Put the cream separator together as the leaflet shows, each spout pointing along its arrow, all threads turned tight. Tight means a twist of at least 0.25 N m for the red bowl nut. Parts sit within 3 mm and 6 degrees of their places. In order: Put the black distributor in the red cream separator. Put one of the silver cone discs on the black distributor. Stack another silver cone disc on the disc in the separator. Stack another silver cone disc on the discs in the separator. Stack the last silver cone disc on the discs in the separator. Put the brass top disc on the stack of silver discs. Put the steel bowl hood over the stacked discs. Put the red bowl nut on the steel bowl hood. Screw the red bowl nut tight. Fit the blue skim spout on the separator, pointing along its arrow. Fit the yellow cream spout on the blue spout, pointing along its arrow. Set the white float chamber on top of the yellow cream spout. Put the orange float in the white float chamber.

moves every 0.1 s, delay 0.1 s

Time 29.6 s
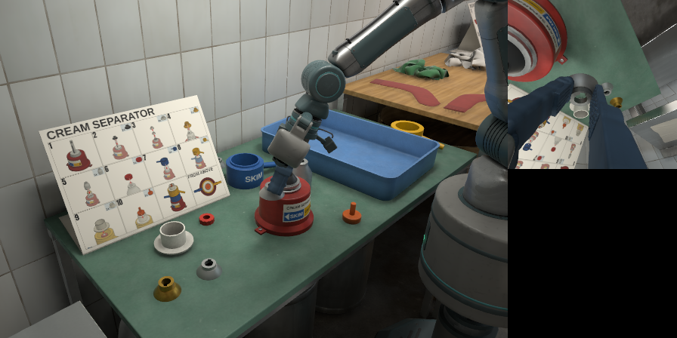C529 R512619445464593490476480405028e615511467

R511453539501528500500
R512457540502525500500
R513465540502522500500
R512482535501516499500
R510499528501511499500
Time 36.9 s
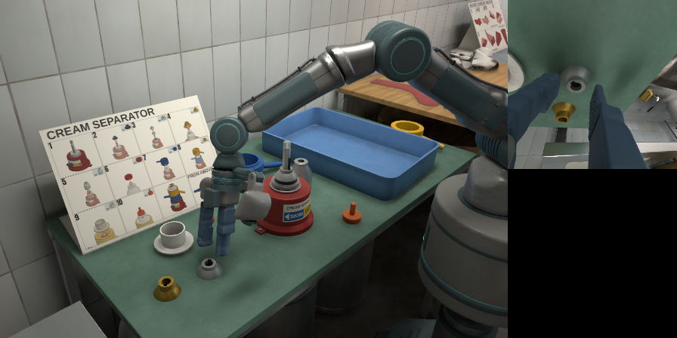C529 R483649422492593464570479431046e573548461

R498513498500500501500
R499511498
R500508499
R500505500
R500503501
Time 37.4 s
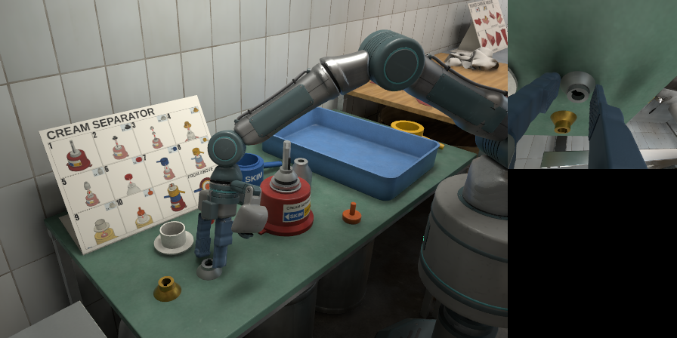C529 R481656421491593464570480431046e571552460

R500502501
hold
R500499501
R501498501500500500475
hold
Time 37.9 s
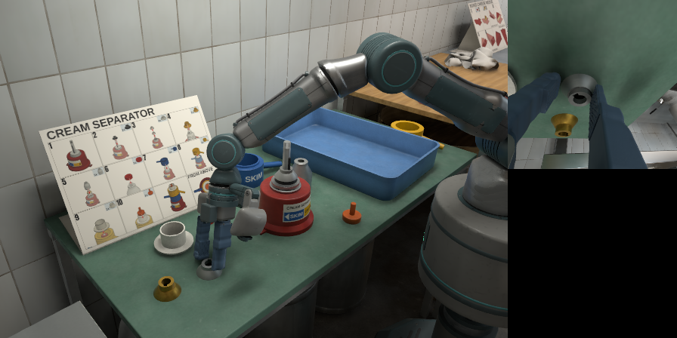C529 R481657422491593464570480431046e570553460

hold
hold
hold
hold
hold
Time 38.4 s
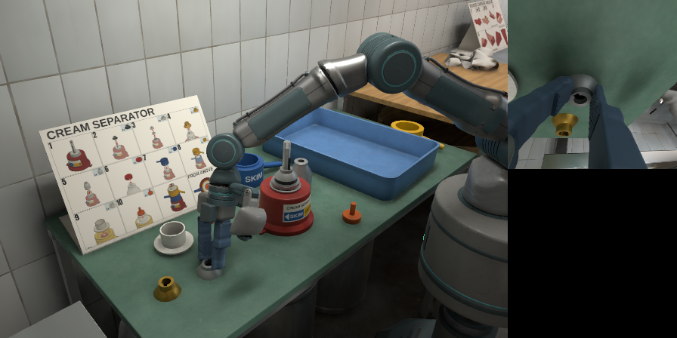C529 R481657422491593464570480431028e570553460

R501499500500500500490
hold
hold
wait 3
R502489501500501500500
R502479502500503500500
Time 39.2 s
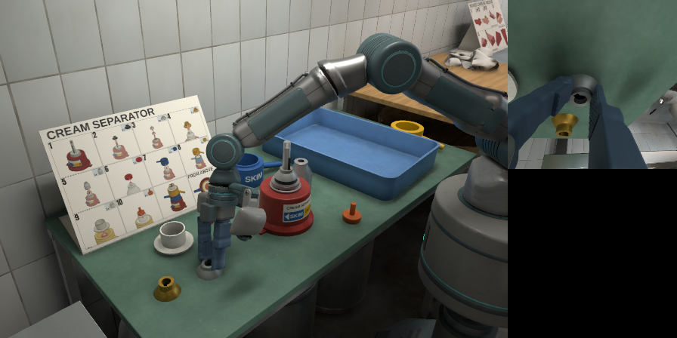C529 R481657422492593464570480431028e570553460

R504466506500511501500
R507461511500520501500
R510457517500529501500
R513458522500534500500
R515461525500536500500
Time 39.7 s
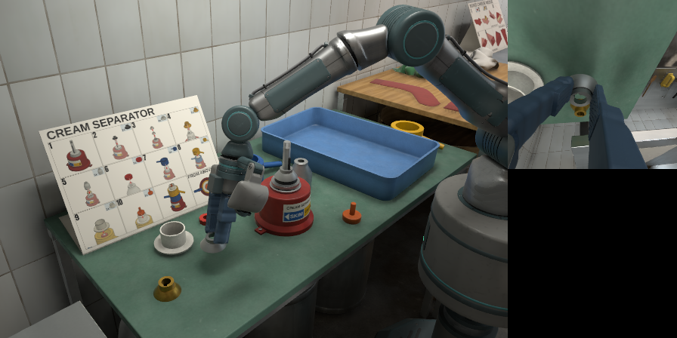C529 R483640427480593468545480413028e579540462

R515464526501537500500
R516466526501537500500
R516467526501538500500
R517468526500538500500
R518469526500538500500
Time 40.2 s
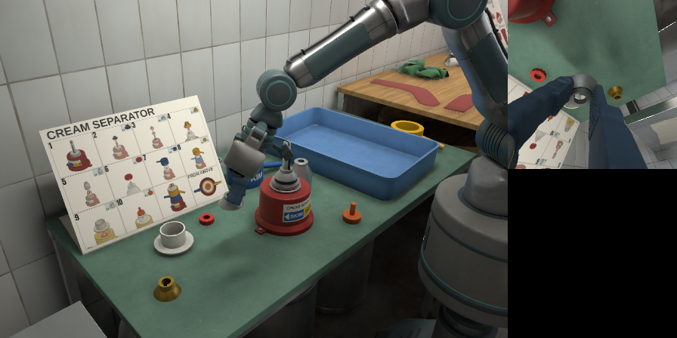C529 R490623440465593487483480403028e596523464

R519469526501538500500
R520470526501538500500
R522470527501539499500
R524471528500539499500
R525471529501538499500
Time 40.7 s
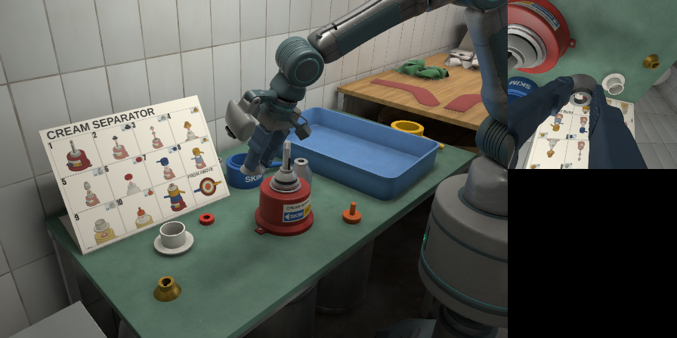C529 R500609453465593511427481434028e609515465

R527472530501537499500
R529476531501534499500
R530481530501531499500
R527493526501525499500
R521504521500518499500
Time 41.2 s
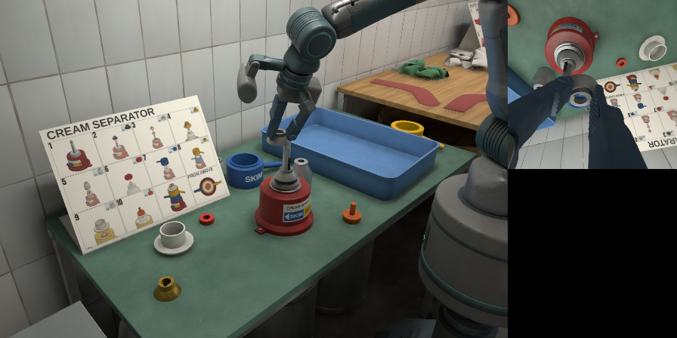C529 R513597468478593529403481485028e617510467

R513514512500510499500
R506516505
R502511500
hold
hold
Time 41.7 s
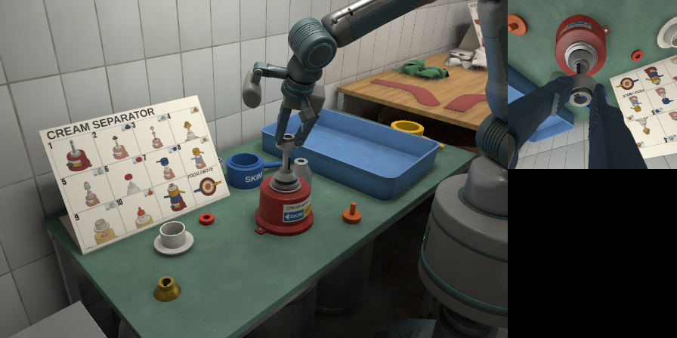C529 R517603472482593532402482498028e617510468

hold
hold
R501500501
R501501501
R501502501500499501500
R501503501
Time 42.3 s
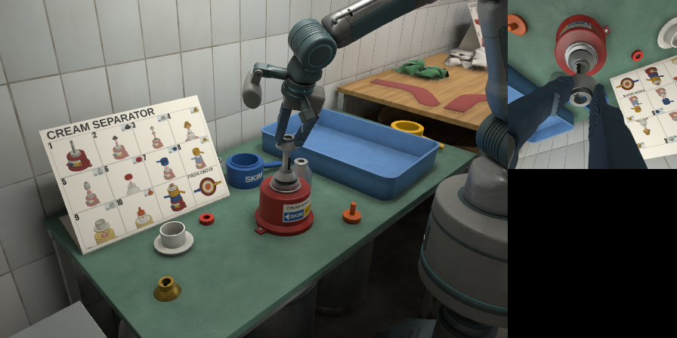C529 R517604472482593532402482497028e617510468

R501503501
R501503501
R501502500
hold
hold
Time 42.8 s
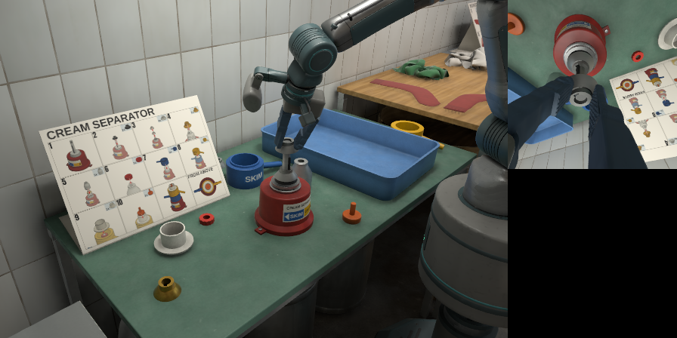C529 R517606473481593532402482497028e616511468

hold
R501502500
R501506500
R502511500
R502514501
R502518501
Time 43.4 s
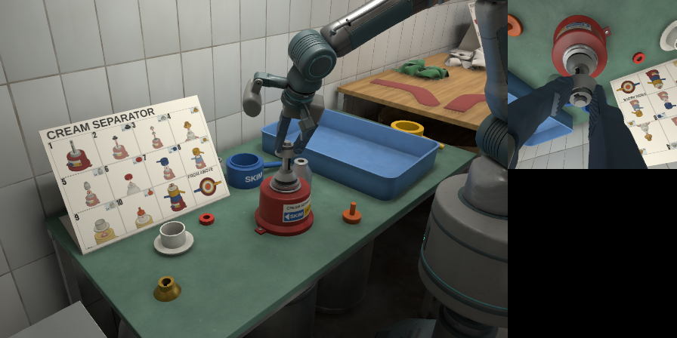C529 R517609472481593532402482497028e615511468

R501520500500500500500
R501520500
R501518500
R502514500
R502509500
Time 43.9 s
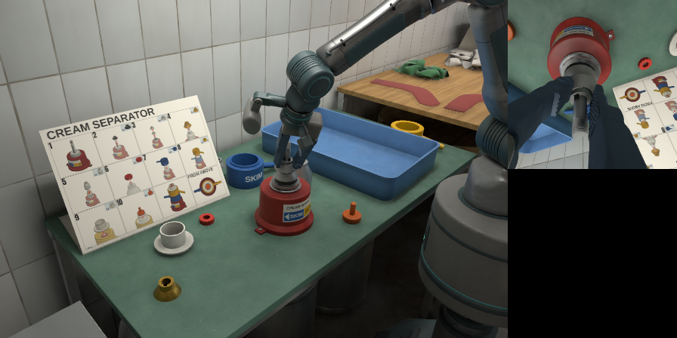C529 R517620473482593532402482497028e611513467

R502506500
R501503500
R501501500
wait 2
R501498501500500500518
hold
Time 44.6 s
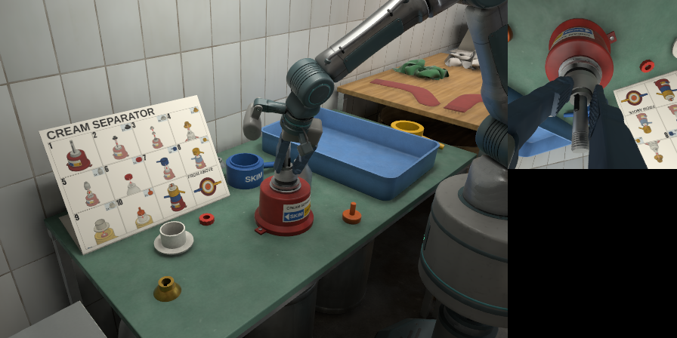C529 R517622472482593532402482497028e610514467

R501499500
hold
hold
hold
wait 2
R501496500
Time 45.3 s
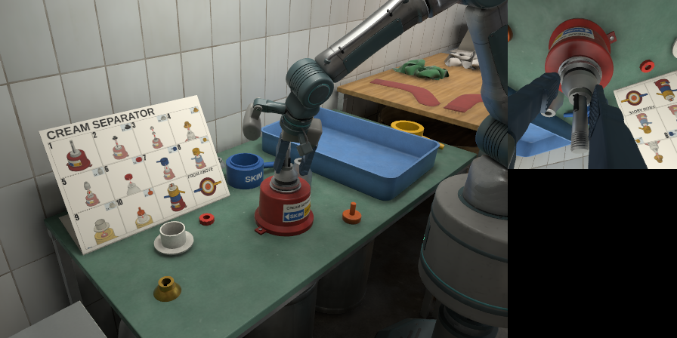C529 R517622472482593532402482497046e610514467

R500493499
R500483496
R501474493
R502460491
R503451493
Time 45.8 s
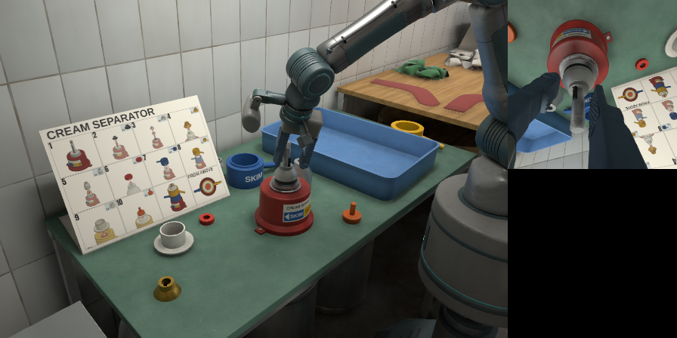C529 R516615470482593532402482497046e612513466

R505443501
R507442512
R510452531501498500500
R512468548501497500500
R514484559501496501500
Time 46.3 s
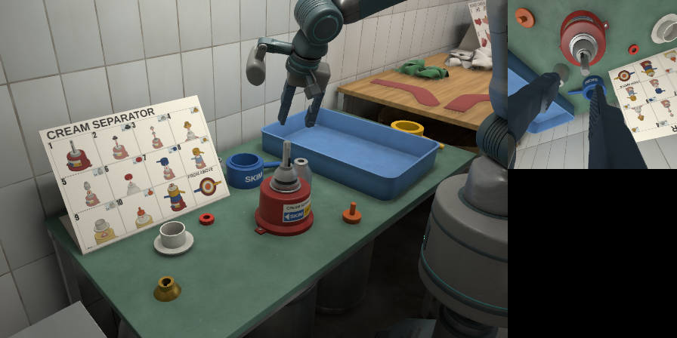C529 R519590477481593532402482495046e622508469

R516494562501496501500
R518502561501496501500
R520506561502496500500
R521509560502495500500
R523511559502495501500
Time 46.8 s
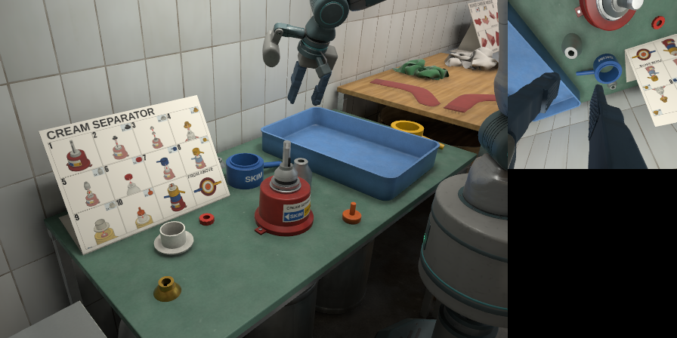C529 R527589507478592531403481487046e632505477

R525514558501495501500
R527515557501495501500
R528516556502495501500
R529516555502495501500
R530517554502495500500
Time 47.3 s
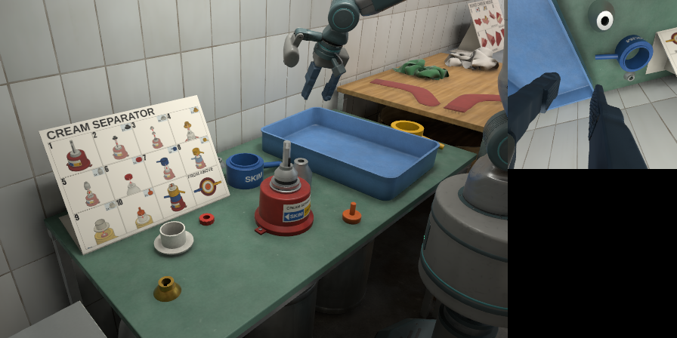C529 R539597536473592530405479478046e639504482

R531518553502495500500
R532519552502495501500
R533519552502495501500
R534519552502495500500
R534519551501495500500
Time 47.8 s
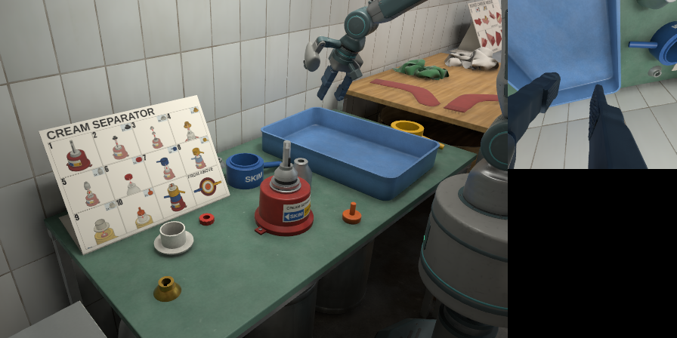C529 R555607563469590529408479468046e640504489

R534519550501495501500
R534518551502495501500
R535519550502495500500
R535518550502495500500
R535520548501495500500
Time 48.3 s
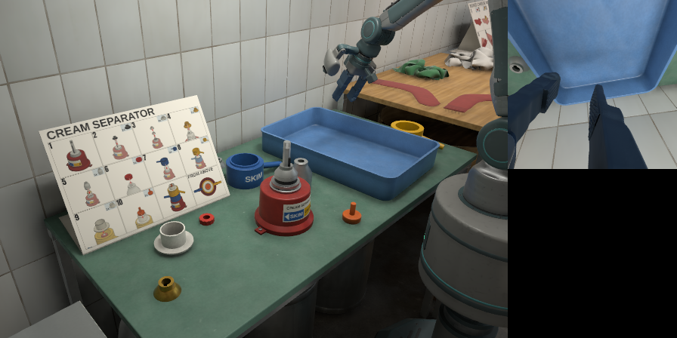C529 R572616588465590527411478459046e639507502

R535520548501495500500
R536522547501496500500
R535524545502496500500
R532528541502496501500
R528532536501497500500
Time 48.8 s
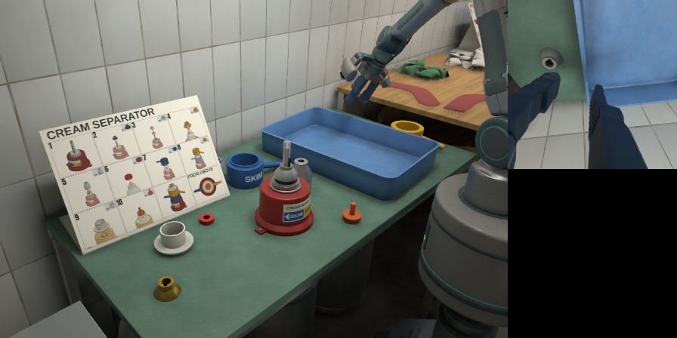C529 R589628613462589525415477452046e640514521

R521534527501498500500
R514534517
R508530508501499500500
R504524503
R502513500
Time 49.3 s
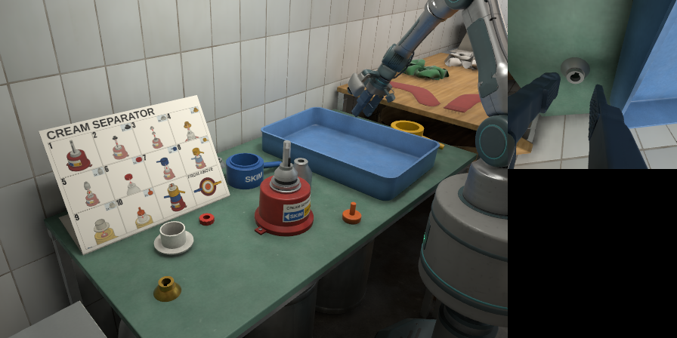C529 R597645624460588524417477449046e642524537

R500504498
hold
hold
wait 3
R499498498
hold
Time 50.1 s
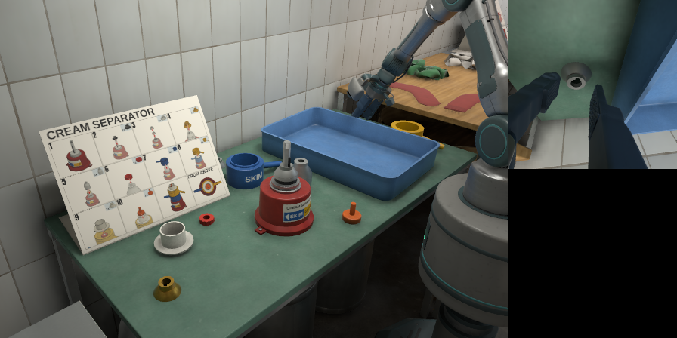C529 R597647624460588525417477449046e641526539

hold
hold
R501503500
R501507501
R501512503500501500500
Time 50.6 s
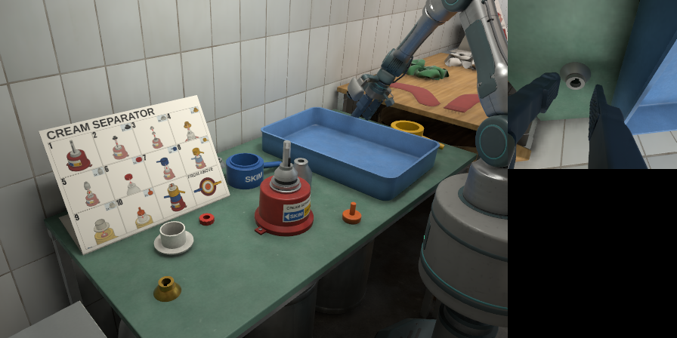C529 R597648624460588525417477449046e641526539

R500514503
R499514503
R499512502
R499508501
R500505500
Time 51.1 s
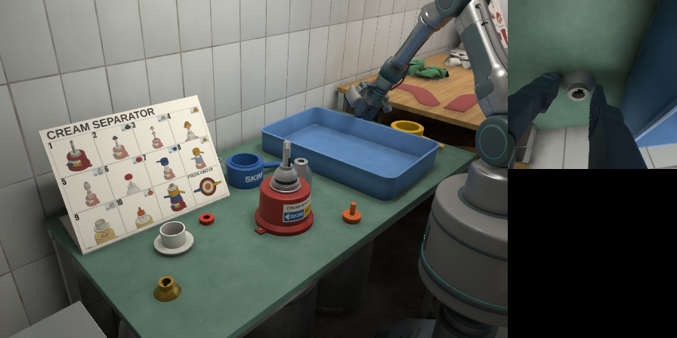C529 R597655626461589525417477450046e640530544

R501503500
R502502500
hold
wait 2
R500499499500500500475
hold
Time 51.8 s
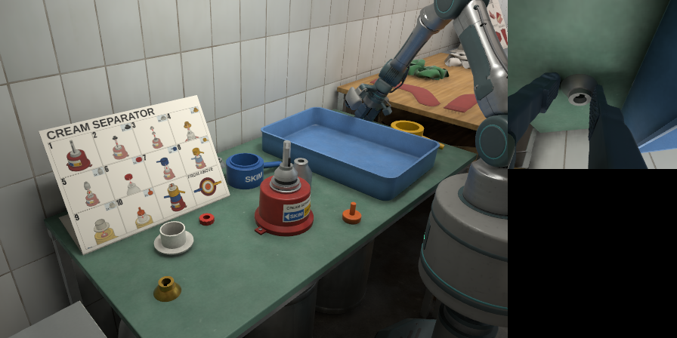C529 R597657626461588525417477450046e640532545

hold
hold
R500501499
hold
hold
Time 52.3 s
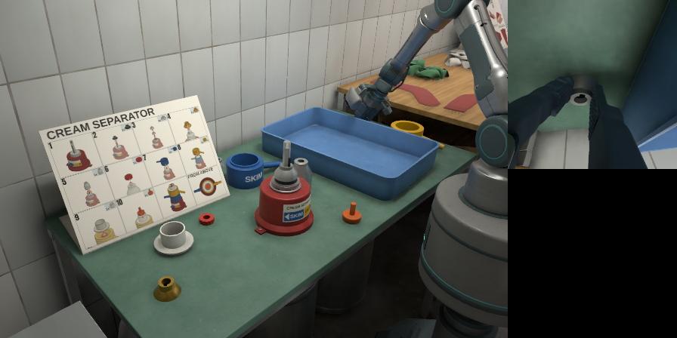C529 R597657626461589525417478450028e640531545

R500500499500500501490
hold
hold
hold
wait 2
R500490498
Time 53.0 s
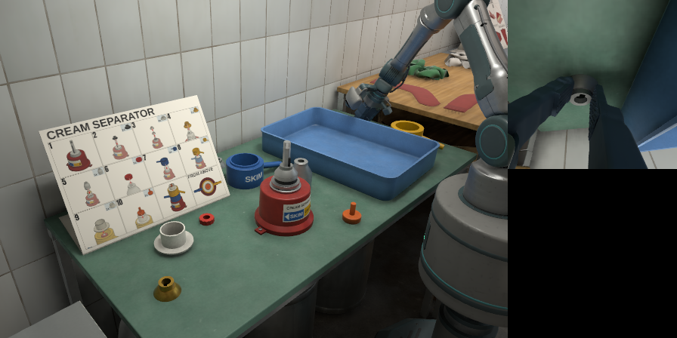C529 R597657626461588525417477450028e640531545

R499478497
R498463494
R496454488
R491448477
R487447466
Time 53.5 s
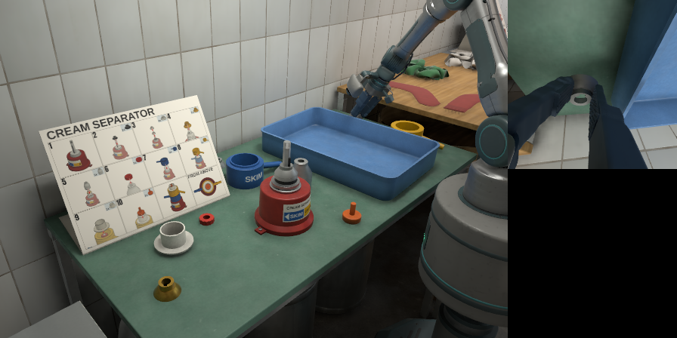C529 R596642623460588525417477450028e641525538

R482453455500499500500
R479462448
R477471443499498500500
R476476441499497500500
R475479439499496500500
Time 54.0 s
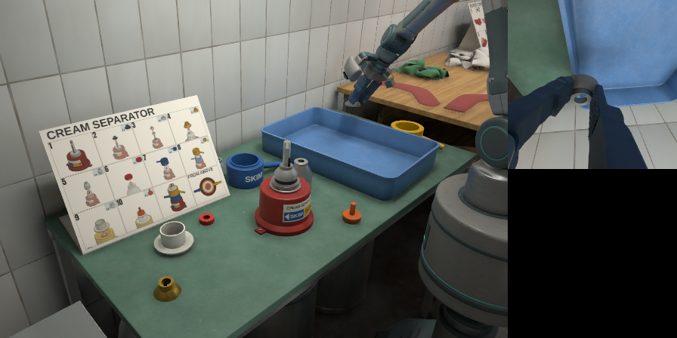C529 R586623600460588525417477448028e642511514

R475482438500496500500
R474483438500496500500
R474484438499496500500
R473483438499496500500
R473483438499496500500
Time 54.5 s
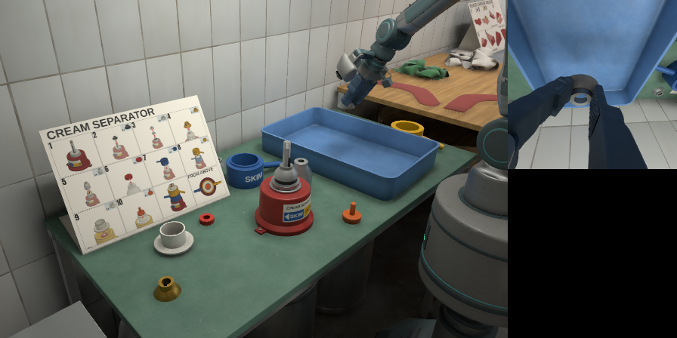C529 R572613566460589523421478443028e647503489

R473483438500495500500
R472484439499495500500
R472484439499495500500
R471484439499496500500
R471484439499496501500
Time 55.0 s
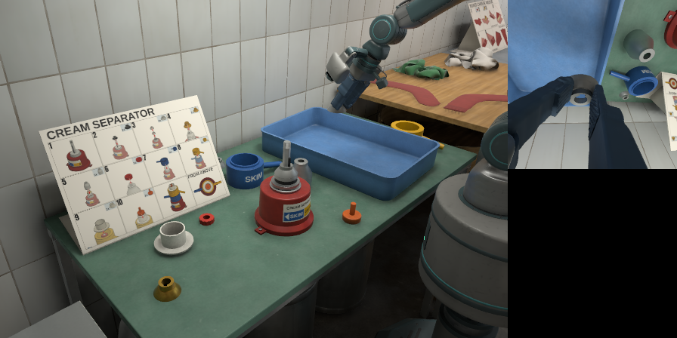C529 R560606539459589521424479438028e653502479

R470484439499495501500
R469485439499495500500
R468487440499495500500
R467489440499496500500
R466490440499496500500
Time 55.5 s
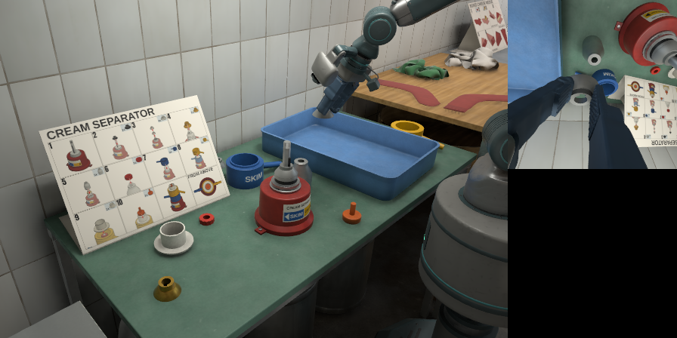C529 R545599510458589518428480433028e656502476

R465491440499496500500
R465493442499496500500
R466495445
R467498449499497501500
R473503458
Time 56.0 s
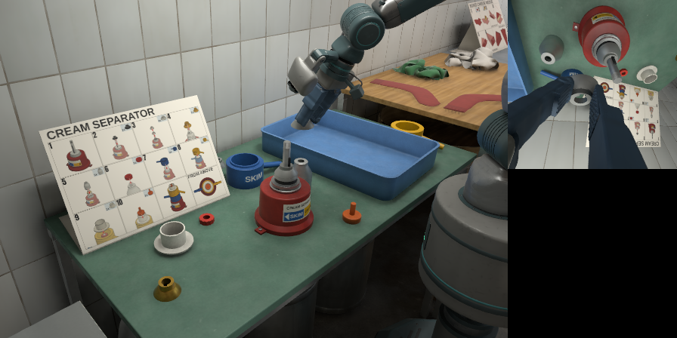C529 R528596481458589516431480430028e645502475

R479509468499498500500
R488514481
R495516492
R501511499
hold
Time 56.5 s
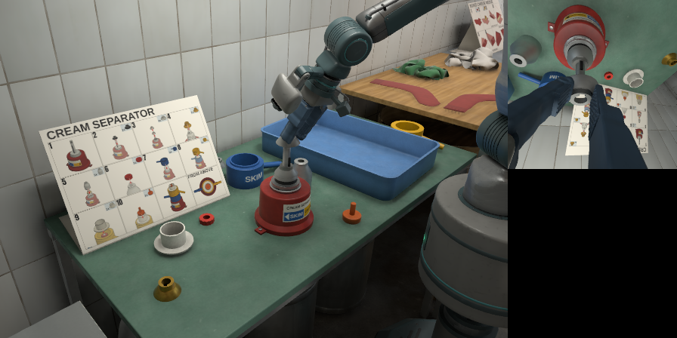C529 R520602470458589515433480429028e633505472

hold
hold
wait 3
R502499502
hold
hold
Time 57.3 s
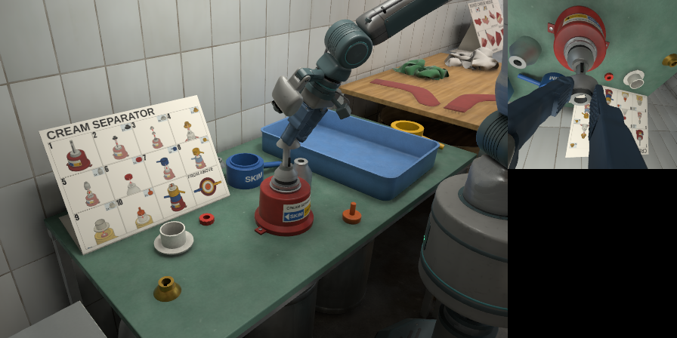C529 R520603470458589515433480429028e633505472

hold
hold
R500500500501500501500
R499502500
R499504500
R500504500
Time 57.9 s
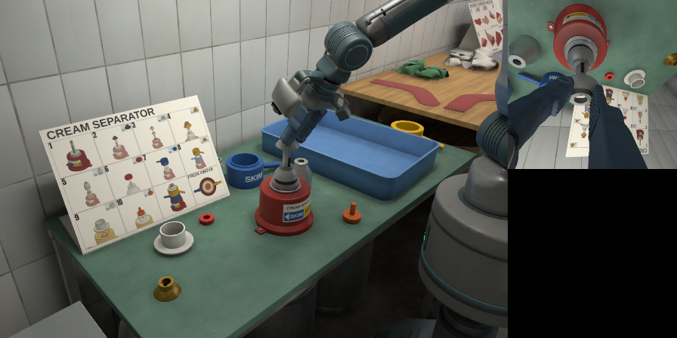C529 R520604470457589516433480429028e633505472

R501503501
R502503500
hold
R502500500
hold
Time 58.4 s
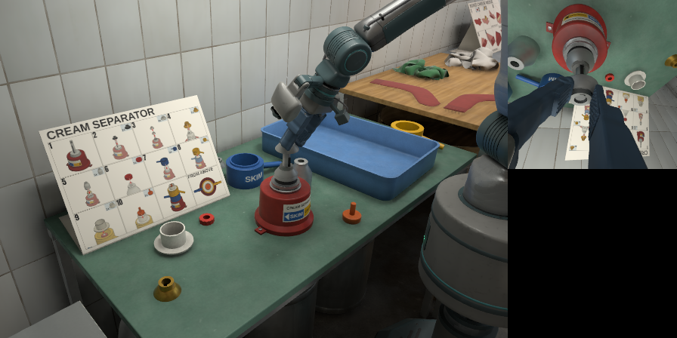C529 R519606470457589516433480429028e632505472

hold
R501503501
R501508500
R501514500
R501516500
R502519500
R502520500
